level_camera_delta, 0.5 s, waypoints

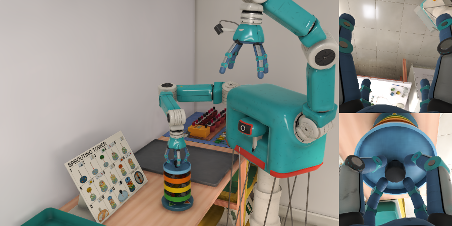R 21 705 1434, 0 100 1, 15 1 -99, 38, tips 0 -25 123, 26 0 123, 0 26 123, -26 0 123. L 210 201 989, -8 100 -4, -39 0 92, 126, tips 0 73 123, 73 0 123, 0 -73 123, -73 0 123. Base. Camera 916, -1 31 95, 100 2 0

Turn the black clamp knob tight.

R500501500500376499501t500500500i500500500m500500500r499500500 L500500500 B500500500
